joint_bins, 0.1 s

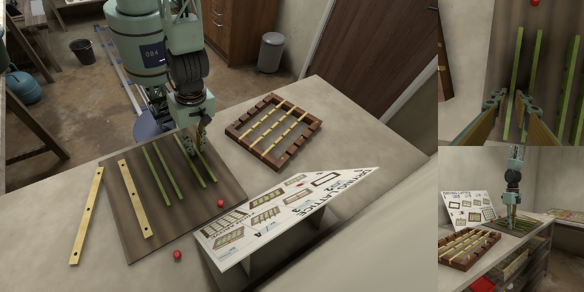R joints 5 50 120 -1 10 -4, 682 -53 39, 0 0 -100, 1 -100 0, 22. Torso joints 222. Camera 1128 -228 680, -51 32 -80, 49 87 3

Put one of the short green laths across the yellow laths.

128 128 128 128 128 128 0 128
